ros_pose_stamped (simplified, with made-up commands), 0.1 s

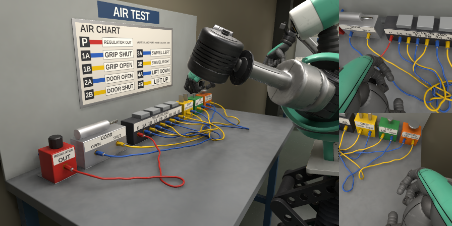R 309 -423 283, -19 40 -90, 93 -21 -29, 20, tips 16 22 106, 17 72 108, 6 43 74, -10 40 66, -22 40 59. L 455 79 230, -5 -44 -90, -77 -55 31, 20, tips 17 -22 107, 17 -72 107, 7 -44 75, -10 -40 66, -22 -39 59. Base. Camera 35 917 404, 54 -80 -27, -83 -56 0
right_pose: {position: {x: 0.3088, y: -0.4230, z: 0.2828}, orientation: {x: -0.778, y: -0.586, z: -0.049, w: 0.222}}
right_gripper: {position: 0.0205}
right_thumb: {thumb_x: 0.0163, thumb_y: 0.0220, thumb_z: 0.1059}
right_index: {index_x: 0.0166, index_y: 0.0716, index_z: 0.1078}
right_middle: {middle_x: 0.0060, middle_y: 0.0433, middle_z: 0.0742}
right_ring: {ring_x: -0.0098, ring_y: 0.0400, ring_z: 0.0658}
right_little: {little_x: -0.0216, little_y: 0.0395, little_z: 0.0591}
left_pose: {position: {x: 0.4548, y: 0.0786, z: 0.2302}, orientation: {x: 0.877, y: -0.423, z: 0.075, w: 0.213}}
left_gripper: {position: 0.0202}
left_thumb: {thumb_x: 0.0166, thumb_y: -0.0225, thumb_z: 0.1066}
left_index: {index_x: 0.0167, index_y: -0.0718, index_z: 0.1074}
left_middle: {middle_x: 0.0065, middle_y: -0.0436, middle_z: 0.0747}
left_ring: {ring_x: -0.0101, ring_y: -0.0403, ring_z: 0.0659}
left_little: {little_x: -0.0216, little_y: -0.0392, little_z: 0.0594}
base: {forward: 0.0000, left: 0.0000, turn_left: 0.000}

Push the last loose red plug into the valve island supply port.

right_pose: {position: {x: 0.3089, y: -0.4230, z: 0.2828}, orientation: {x: -0.778, y: -0.585, z: -0.049, w: 0.222}}
right_gripper: {position: 0.0206}
right_thumb: {thumb_x: 0.0162, thumb_y: 0.0215, thumb_z: 0.1061}
right_index: {index_x: 0.0164, index_y: 0.0715, index_z: 0.1078}
right_middle: {middle_x: 0.0063, middle_y: 0.0436, middle_z: 0.0738}
right_ring: {ring_x: -0.0098, ring_y: 0.0400, ring_z: 0.0659}
right_little: {little_x: -0.0214, little_y: 0.0395, little_z: 0.0588}
left_pose: {position: {x: 0.4328, y: 0.0629, z: 0.2497}, orientation: {x: 0.844, y: -0.492, z: 0.074, w: 0.202}}
left_gripper: {position: 0.0203}
left_thumb: {thumb_x: 0.0166, thumb_y: -0.0227, thumb_z: 0.1066}
left_index: {index_x: 0.0165, index_y: -0.0716, index_z: 0.1073}
left_middle: {middle_x: 0.0065, middle_y: -0.0436, middle_z: 0.0748}
left_ring: {ring_x: -0.0102, ring_y: -0.0406, ring_z: 0.0661}
left_little: {little_x: -0.0214, little_y: -0.0391, little_z: 0.0596}
base: {forward: 0.0001, left: 0.0000, turn_left: 0.000}
